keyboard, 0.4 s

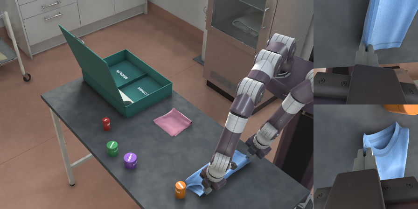R 206 1266 900, -11 98 15, -62 -19 76, 4. L 414 1266 1076, -16 97 21, -61 -26 75, 4. Base. Camera 1317, 0 66 75, 100 0 0

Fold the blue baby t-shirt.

R> d14 f20 s19 i2 j2 x3 L> d15 f22 s18 i3 j2 x1
